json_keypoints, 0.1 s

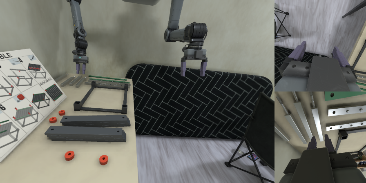R 68 -384 86, 30 2 -95, -6 100 0, 31. L 373 312 236, 20 10 -97, 1 -99 -10, 94. Base. Camera 992 -23 381, -91 8 -40, 4 99 12
{"right": {"points": [32.2, -386.7, 200.6, 69.5, -409.7, 86.1, 66.3, -359.1, 86.1]}, "left": {"points": [348.9, 299.5, 353.5, 373.6, 254.9, 230.8, 372.0, 368.3, 242.2]}, "base": [0.0, 0.0, 0.000]}

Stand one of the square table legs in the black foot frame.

{"right": {"points": [31.2, -386.7, 186.7, 68.5, -409.6, 72.1, 65.4, -359.0, 72.1]}, "base": [0.1, 0.2, 0.000]}
